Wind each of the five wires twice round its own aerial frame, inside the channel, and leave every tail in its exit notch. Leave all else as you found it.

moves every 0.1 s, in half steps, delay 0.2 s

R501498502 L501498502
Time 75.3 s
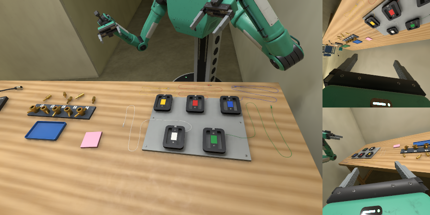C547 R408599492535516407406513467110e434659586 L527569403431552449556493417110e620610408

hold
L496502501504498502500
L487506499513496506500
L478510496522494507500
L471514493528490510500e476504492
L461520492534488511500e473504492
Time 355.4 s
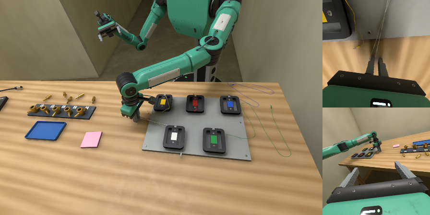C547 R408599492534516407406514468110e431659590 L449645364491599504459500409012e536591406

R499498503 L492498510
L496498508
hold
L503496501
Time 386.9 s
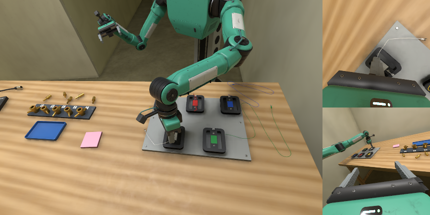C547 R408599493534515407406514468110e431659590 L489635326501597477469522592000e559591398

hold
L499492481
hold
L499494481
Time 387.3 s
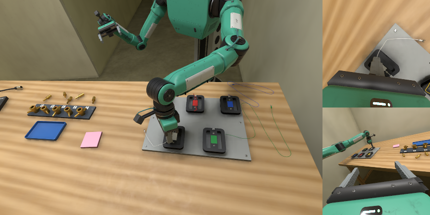C547 R408599493534515407406514468110e431659590 L487635326502597477469522592000e557590398

hold
hold
hold
hold
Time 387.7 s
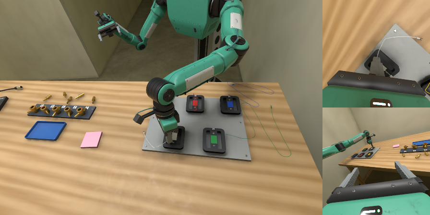C547 R408599493534515407406514468110e431659590 L487635326502597477469522592000e556590398

hold
hold
hold
hold
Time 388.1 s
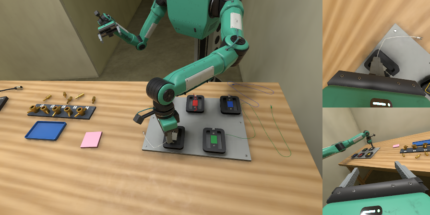C547 R408599493534515407406514468110e431659590 L487635326502597477469522592000e556590398

L499494484
hold
R503498501
hold
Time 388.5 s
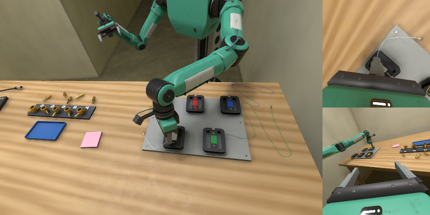C547 R408599492534515407406514468110e431659590 L487635325502597477469523592000e556590398

hold
hold
hold
L502494496
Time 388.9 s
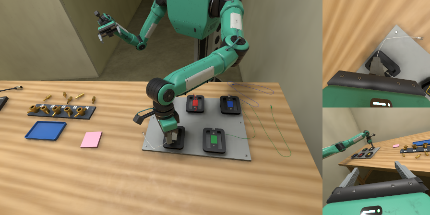C547 R408599493534515407406514468110e431659590 L487635325502597476469523592000e557590398

L504494502496500501510
hold
hold
L504496502498500501500
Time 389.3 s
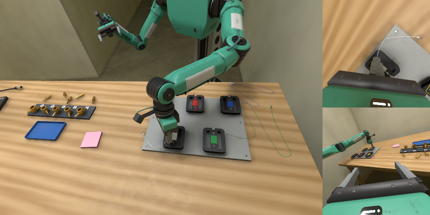C547 R408599492534516407406514468110e431659590 L487635326502597475469524592005e558590398

hold
L503492505
L502486511
L502484513500500500503
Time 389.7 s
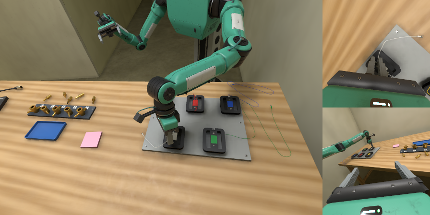C547 R408599492534516407406514468110e431659590 L487635325501597474468525592010e559590398

L503482512500500500506
L503474515
L504464517
L502458518
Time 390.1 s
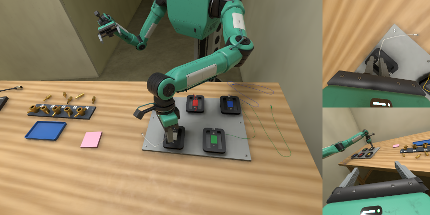C547 R408599492534516407406514468110e431659590 L488632327501597474469525592016e561589397

L503460515
L501476509
L501492504
hold
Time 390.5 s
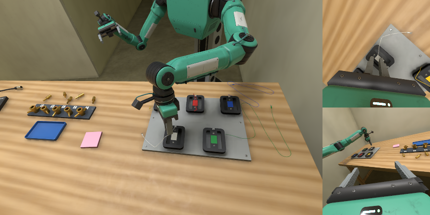C547 R408599492534516407406514468110e431659590 L488624330501597474468525592016e563587397

hold
L538490513503542483500
L576484524507580467500
L608484529512582463500
